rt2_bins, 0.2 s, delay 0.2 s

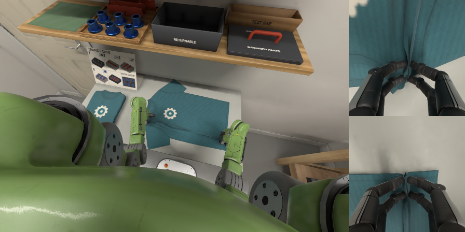R 401 -268 14, 0 0 -100, -100 0 0, 3, tips 18 -12 144, 18 8 142, -18 9 143, -18 -9 143. L 402 327 14, 0 -1 -100, -100 0 0, 3, tips 18 12 143, 18 -7 142, -18 -12 143, -18 9 143. Base. Camera 92 17 864, 43 12 -90, 27 -96 0

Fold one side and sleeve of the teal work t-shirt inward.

0 128 128 128 128 128 128 186 128 125 129 128 132 129 128 132 129 128 124 129 128 128 128 128 128 128 190 128 131 128 128 126 129 128 124 128 128 131 128 128 128 128
